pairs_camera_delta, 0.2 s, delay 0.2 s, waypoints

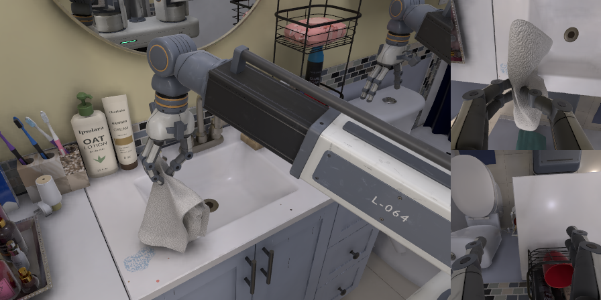R 493 -187 1035, 1 82 58, -85 31 -43, 126, tips 0 -75 146, 12 74 147, -12 74 147. L -115 47 685, -10 85 52, 84 -20 50, 6, tips 0 -1 140, 12 -24 146, -12 -24 146. Camera 630, -1 -82 -58

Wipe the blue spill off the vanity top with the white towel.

R: position x=+1 y=+0 z=+0 | L: position x=-66 y=+81 z=+1 rotation rx=-1.4 ry=-1.6 rz=+2.4 grip=-5 thumb thumb_x=+0 thumb_y=-26 thumb_z=-20 index index_x=+0 index_y=+27 index_z=-12 middle middle_x=+0 middle_y=+28 middle_z=-12
